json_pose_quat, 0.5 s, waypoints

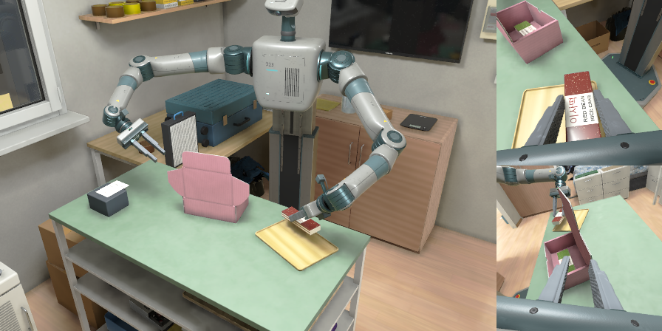R 568 -390 232, 16 86 -49, 86 -36 -35, 35. L 582 189 74, -42 -60 -68, -82 57 0, 53. Base. Camera 1900 463 1000, -83 -30 -47, -33 94 -2
{"right": {"position": [0.568, -0.390, 0.232], "rotation": [0.396, -0.764, -0.402, -0.314], "gripper": 0.035}, "left": {"position": [0.582, 0.189, 0.074], "rotation": [0.357, 0.426, -0.811, 0.185], "gripper": 0.053}, "base": [0.000, 0.000, 0.000]}

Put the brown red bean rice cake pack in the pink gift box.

{"right": {"position": [0.581, -0.363, 0.244], "rotation": [0.573, -0.813, -0.042, -0.095]}, "left": {"position": [0.532, 0.087, 0.123], "rotation": [0.305, 0.602, -0.689, 0.265], "gripper": 0.049}}
